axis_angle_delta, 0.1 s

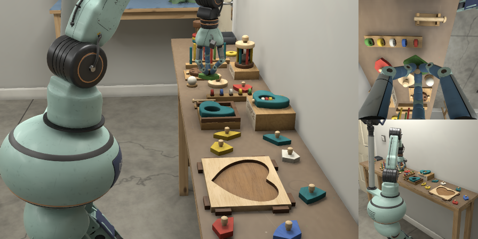R 364 339 96, 1 1 -100, -87 49 0, 8, tips 0 -13 145, 9 5 145, -11 6 145. Base. Camera 163 -1259 613, 6 92 -40, 100 -7 -1

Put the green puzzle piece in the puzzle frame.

position: 0.4 -5.1 0.8; rotation: -0.03 0.03 -1.00 19.0; gripper: 1.0; thumb: 0.0 2.0 -1.2; index: -2.3 -1.4 -1.9; middle: 2.5 -1.5 -2.0
base: 0.0 0.0 0.0
